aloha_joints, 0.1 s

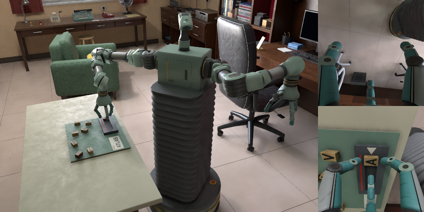R joints 79 88 -98 132 -130 91 87, 296 -409 53, 0 0 -100, -37 93 0, 53, tips 0 -35 147, 30 18 147, -29 17 146. L joints 100 24 72 114 -62 -122 -9, 164 588 251, 0 0 -100, 0 -100 0, 142, tips 0 82 147, 71 -41 147, -71 -41 147. Torso joints 349. Base. Camera 1472 645 927, -77 -44 -47, -48 88 -3
[1.748, 0.424, 1.257, 1.990, -1.082, -2.134, -0.151, 1.00, 0.000, 0.082, 0.147, 0.071, -0.041, 0.147, -0.071, -0.041, 0.147, 1.382, 1.530, -1.704, 2.300, -2.274, 1.592, 1.513, 0.37, 0.000, -0.035, 0.147, 0.030, 0.018, 0.147, -0.029, 0.017, 0.146, 0.349, 0.000, 0.000, 0.000]

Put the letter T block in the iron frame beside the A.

[1.747, 0.423, 1.258, 1.989, -1.082, -2.133, -0.149, 1.00, 0.000, 0.082, 0.147, 0.071, -0.041, 0.147, -0.071, -0.041, 0.147, 1.419, 1.456, -1.671, 2.258, -2.251, 1.659, 1.359, 0.37, 0.000, -0.034, 0.147, 0.030, 0.017, 0.147, -0.029, 0.017, 0.147, 0.349, 0.000, 0.000, 0.000]
